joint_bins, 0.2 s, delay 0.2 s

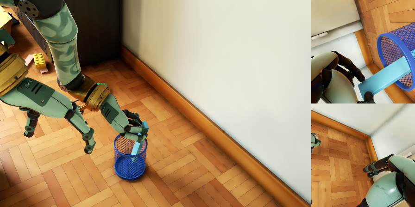R joints 121 -4 62 109 71 65 -60, 380 68 272, -1 1 -100, 100 1 -1, 81, tips 13 -10 103, 18 89 104, 3 90 105. L joints 95 -5 -20 101 -13 76 -54, 488 250 141, 74 44 -51, -51 86 0, 12, tips 13 -22 92, 15 -54 92, 5 -38 53. Torso joints 20. Camera 554 -207 606, -8 76 -64, 98 17 8

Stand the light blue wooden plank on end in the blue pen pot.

128 128 128 128 128 128 128 255 128 128 128 128 128 128 128 128 128 123 129 129 122 129 127 127 0 128 128 128 128 128 128 128 128 128 128
